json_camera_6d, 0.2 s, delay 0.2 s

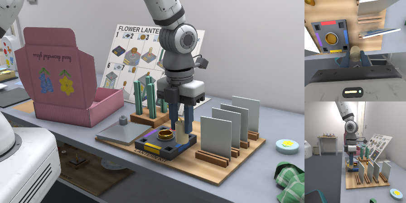R 74 62 892, 6 93 35, 77 18 -62, 31. Base. Camera 488, -6 -93 -35
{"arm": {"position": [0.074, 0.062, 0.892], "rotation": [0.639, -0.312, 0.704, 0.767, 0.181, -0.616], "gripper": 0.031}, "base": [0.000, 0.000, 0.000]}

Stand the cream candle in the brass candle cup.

{"arm": {"position": [0.039, 0.024, 0.960], "rotation": [0.638, -0.313, 0.703, 0.767, 0.184, -0.614], "gripper": 0.000}, "base": [0.000, 0.000, 0.000]}
